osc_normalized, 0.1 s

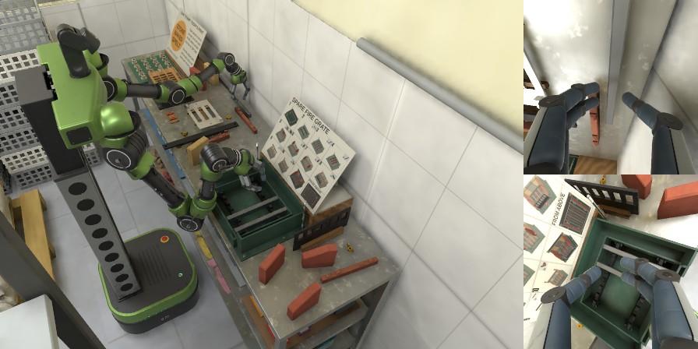R 482 -428 236, 43 -26 -87, -84 -46 -28, 27, tips 0 -22 145, 12 22 147, -12 22 147. L 781 347 55, -9 -21 -97, 100 -2 -9, 32, tips 0 25 145, 12 -24 146, -12 -24 146. Base. Camera 19 -1270 1247, 34 61 -71, 88 -48 1

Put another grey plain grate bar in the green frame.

[0.000, 0.000, 0.000, 0.000, 0.000, 0.000, 0.58, 0.000, 0.000, 0.000, 0.000, 0.000, 0.000, 0.000, 0.000, 0.000, 0.000, -0.001, -0.037, 0.000, 0.000, 0.000, 0.50, 0.000, 0.000, 0.000, 0.000, 0.000, 0.000, 0.000, 0.000, 0.000, 0.000, 0.000, 0.000]
